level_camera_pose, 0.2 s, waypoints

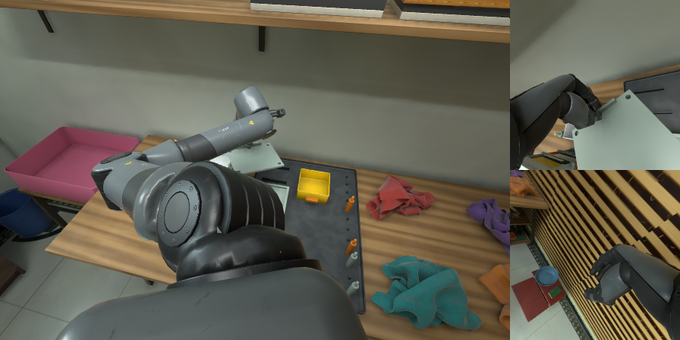R 420 414 -579, -1 100 3, 97 0 23, 28, tips 17 24 124, 25 69 125, 6 68 125, -13 41 67. L -22 538 663, 1 100 -9, 27 -9 -96, 0, tips 16 -40 123, 24 -56 124, 6 -55 124, -14 -43 56. Base. Head 80 45. Camera 750, 0 71 70, 100 0 0
R605603105499600503597500523028t500500500i500500500m500500500r500500500 L495635416501600491527491404000t500500500i500500500m500500500r500500500 B500500500 E500500

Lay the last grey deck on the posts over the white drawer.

R605603105499600503597500523027t500500499r500500499 L491633427500600492514492401000t506468483i499516493m500516491
